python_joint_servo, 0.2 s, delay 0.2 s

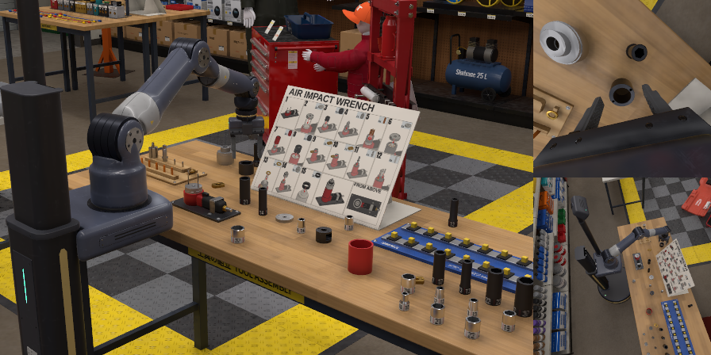R joints -14 70 40 0 70 -36, 679 152 62, 0 -1 -100, 77 -64 0, 72. Torso joints 575. Base. Camera -1069 -1582 833, 69 65 -33, 69 -73 0
arm.servo_j([-0.242, 1.222, 0.706, -0.006, 1.214, -0.633])
arm.gripper.move(0.072)
torso.move(0.575)
base.move(0.000, 0.000, 0.000)

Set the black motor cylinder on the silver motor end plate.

arm.servo_j([-0.242, 1.219, 0.722, -0.006, 1.202, -0.634])
